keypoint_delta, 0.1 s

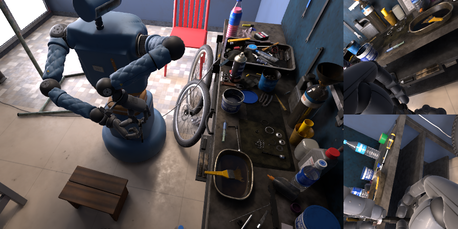R -136 791 592, 97 -4 23, 23 44 -87, 0, tips 17 36 108, 24 52 109, 6 45 63, -14 43 56. L -141 739 590, 0 100 0, -99 0 -13, 10, tips 18 -33 124, 25 -58 125, 6 -61 124, -13 -41 60. Camera 876, 0 76 65, 100 0 0

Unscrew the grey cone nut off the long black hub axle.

R500500500501500500501500500t506514495i499481481m500500500r500500500 L500500501510501500489501498t500498500i500502499m500502500r500500501
